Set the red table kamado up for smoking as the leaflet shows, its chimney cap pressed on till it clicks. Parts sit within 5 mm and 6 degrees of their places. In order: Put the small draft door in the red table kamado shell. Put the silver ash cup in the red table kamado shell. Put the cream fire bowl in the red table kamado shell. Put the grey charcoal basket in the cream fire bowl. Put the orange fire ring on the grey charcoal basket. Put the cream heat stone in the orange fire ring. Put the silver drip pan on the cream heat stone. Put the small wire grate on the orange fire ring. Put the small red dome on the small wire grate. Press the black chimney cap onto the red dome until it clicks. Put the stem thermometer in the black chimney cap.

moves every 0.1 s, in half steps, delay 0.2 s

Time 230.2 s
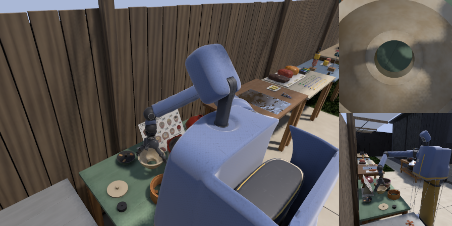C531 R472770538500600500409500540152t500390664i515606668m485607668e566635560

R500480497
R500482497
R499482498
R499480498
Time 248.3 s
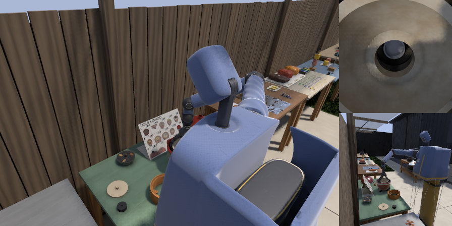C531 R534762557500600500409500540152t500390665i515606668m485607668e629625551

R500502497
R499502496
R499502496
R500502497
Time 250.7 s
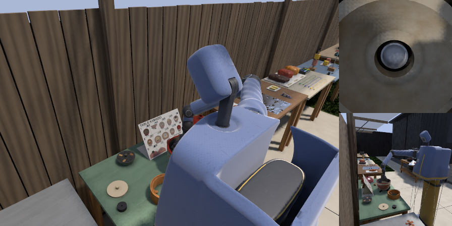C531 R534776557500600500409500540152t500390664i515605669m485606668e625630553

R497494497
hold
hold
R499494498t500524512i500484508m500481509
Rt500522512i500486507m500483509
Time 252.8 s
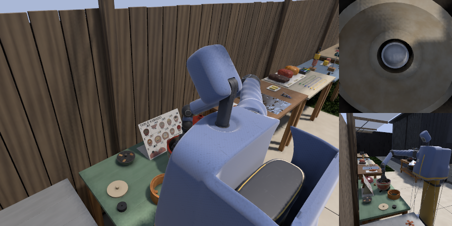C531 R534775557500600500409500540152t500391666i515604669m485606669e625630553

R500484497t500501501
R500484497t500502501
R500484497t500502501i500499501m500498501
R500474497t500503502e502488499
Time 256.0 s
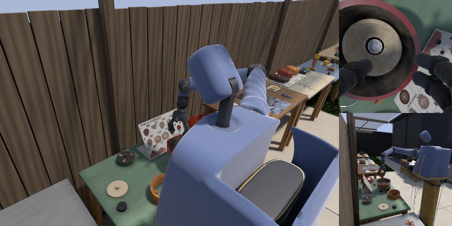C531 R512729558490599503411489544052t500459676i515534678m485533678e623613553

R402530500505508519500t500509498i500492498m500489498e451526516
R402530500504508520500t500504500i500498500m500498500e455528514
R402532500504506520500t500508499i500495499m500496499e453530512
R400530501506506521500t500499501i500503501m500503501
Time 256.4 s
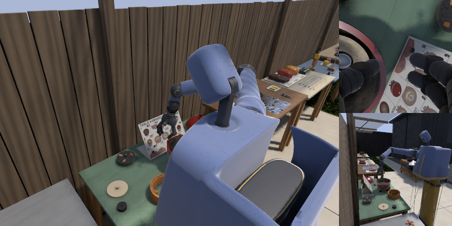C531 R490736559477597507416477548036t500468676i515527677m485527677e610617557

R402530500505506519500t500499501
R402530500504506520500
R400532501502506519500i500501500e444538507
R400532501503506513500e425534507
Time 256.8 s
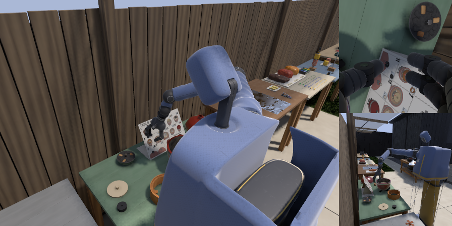C531 R468743560465593511422465551035t500470677i515528678m485528678e597624560

R400532501501506507500e411530505
R403538502498506504500e409536502
R409544502500506503500e411538498
R430560500500506503500e427544495
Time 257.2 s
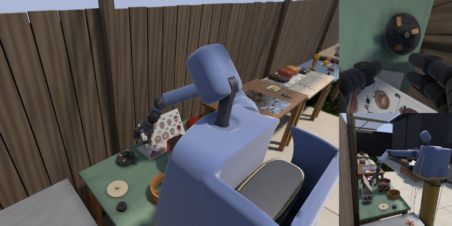C531 R448750560459591512426460554036t500470677i515528678m485528678e583629561

R456570500e445548493
R479564499500504503500e469544494
R494548499501502502500e485538494
R502528499e495524497
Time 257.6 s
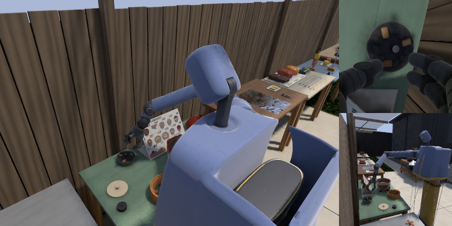C531 R432765561459590513429460558036t500470677i515528678m485528678e565639560

hold
R500498497500500500500
hold
Rt500503500i500498500m500498500
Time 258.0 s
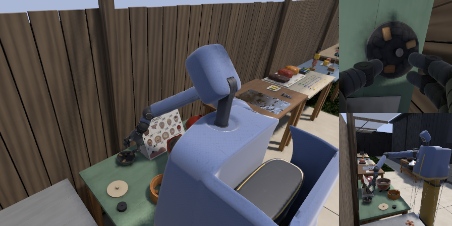C531 R431770561459590513429459558036t500470677i515528678m485528678e564641559

R496502498499500496500t500504499
R490506500495500491500t500502500i500499500
R483510504492500484500i500499500
R478514505489500478500
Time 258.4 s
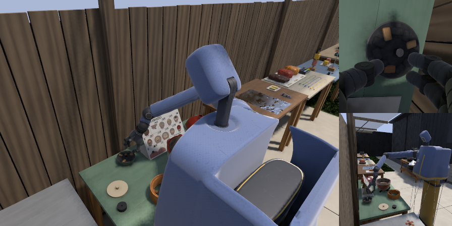C531 R431771561460591512429461558033t500472677i515527678m485527678e562641559

R474518506488498473500
R472520507487498472500
R474520506487500472500
R477522506488500473500t500502500i500498500m500498500e382510460
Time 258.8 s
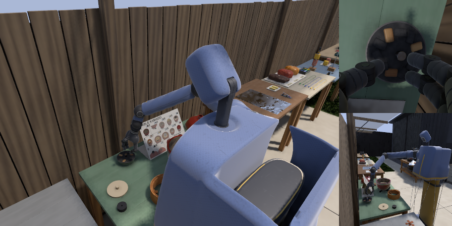C531 R426775563476597503423479560032t500472677i515526678m485526678e541642555

R481528502491500479500t500503499
R487536500496500485500t500502500i500499500
R497538500t500504499i500498500m500497500
R499532498500500497500t500501500i500499500m500499500
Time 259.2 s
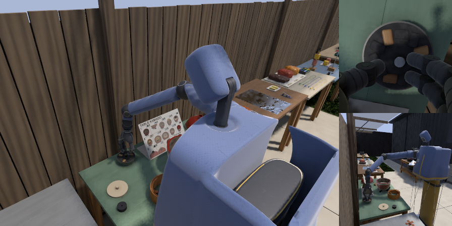C531 R422781564492600495421497561029t500473677i515525678m485525678e524644549

R499518498
Rt500499500
R500498497
Rt500502500i500498500m500498500
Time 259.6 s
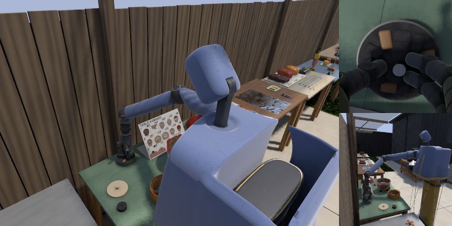C531 R422788565496600494421501561025t500476676i515524678m485523678e518649546

Rt500504500i500496500m500495500
Ri500496500
Rt500504500i500496500m500495500
Rt500504500i500496500m500495500
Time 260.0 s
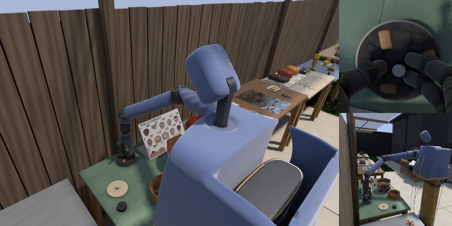C531 R421788565496600494421500561023t500477676i515523678m485522678e518649546

Rt500504500i500496500m500495500
Rt500504500i500496500m500495500
Rt500504500i500496500m500499500
Rt500504500i500496500
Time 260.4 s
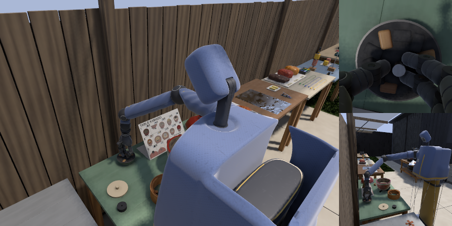C531 R422789565496600494421500561012t500482676i515517678m485516678e518649546

Rt500499500i500496500
Ri500495500
Ri500495500
Ri500494500
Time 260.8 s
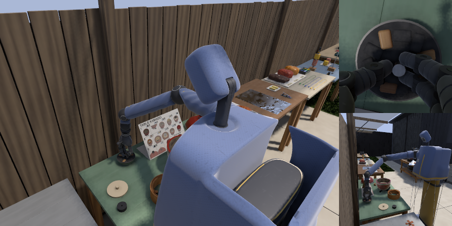C531 R422789565496600494421500561008t500484676i515514678m485516678e518649546

Ri500498499m500498499
Rt500504499i500497498m500496499
Rt500506498i500496497m500494498
Rt500506498
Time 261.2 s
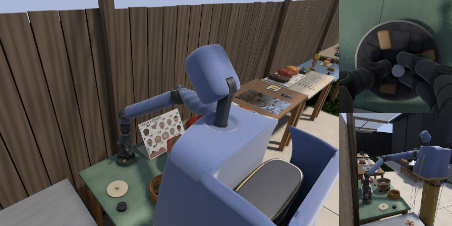C531 R421789565496600494421500561006t500484676i515510678m485515678e518649546

Rt500506498i500495498m500494498
Rt500507497i500494498m500493497
hold
Rt500508497
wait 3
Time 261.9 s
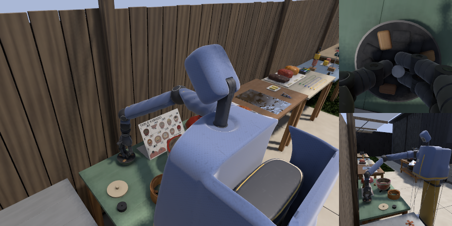C531 R422789565496600494421500561003t500485676i515508677m485513678e518649546

R500492497
hold
hold
hold
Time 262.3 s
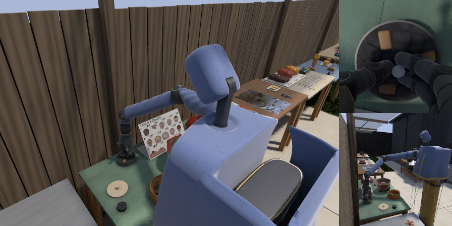C531 R422789565496600494421500561002t500486676i515508677m485514678e518649546

R500472497
R500448497
R500424500t500508497i500495498m500491497e505454509
R500406497t500509497i500494498m500490497
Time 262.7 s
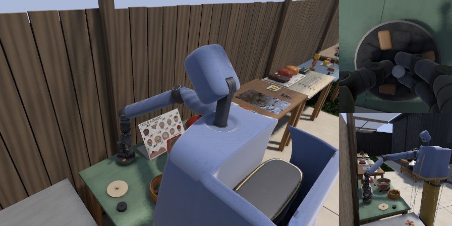C531 R421784565496600494421500561002t500486676i515508677m485514678e520646547

R499394496t500510495i500493497m500489496
R502392496t500511495
R510392497500502500500t500512495i500493497m500488495e519442513
R517392496500504500500e527438514
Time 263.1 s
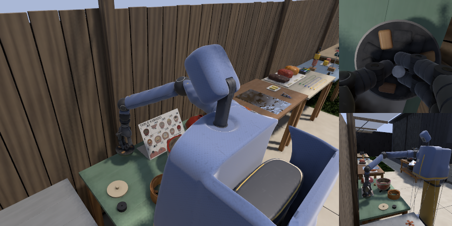C531 R422766565495600495421500561001t500486675i515507677m485513678e523636550

R537400495499508498500
R556412493499510498500
R576428492499510498500
R590446491499510498500e587476522
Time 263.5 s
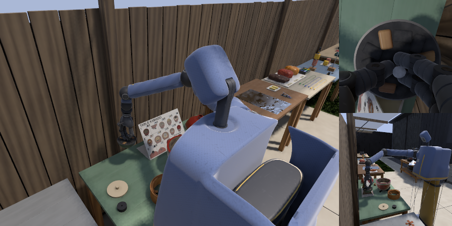C531 R430742564495600495424499565000t500488675i515506676m485513678e537620555

R599468491499510498500i500496499m500487495e593484519
R600480490499510498500e592492515
R604490488499510498500e598502513
R602490489499510498500e601502510
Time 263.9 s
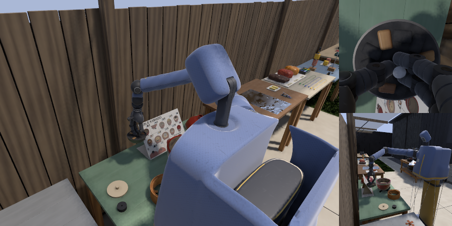C531 R451735563495600496429499571000t500488675i515506677m485513678e559616560

R605490489499512498500e596500504
R605492489499512498500e595504500
R603492490499510498500e601506497
R602490489499510498500e600504493
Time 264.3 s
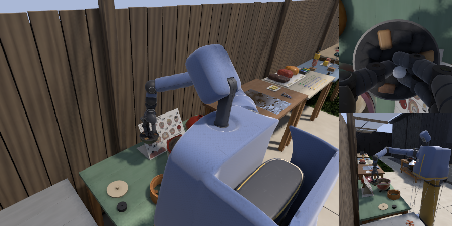C531 R474734561494600496436499577000t500488675i515505677m485513678e582616561

R604492488499510498500e601504487
R602492489499510498500e601504485
R600490490499510498500
R602488489500510500500
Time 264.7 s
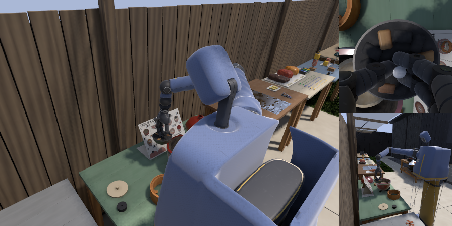C531 R497733559494600496442500581000t500488675i515505677m485513678e605616558

R605494489499510498500
R603490490499510498500
R595490490499510498500m500486494
R585490490500508500500
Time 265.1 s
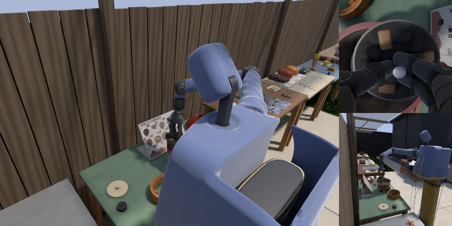C531 R520732558494600496449500586000t500488675i515505677m485513678e628618551

R565492491500506500500
R543494493499504498500
R520494496
hold
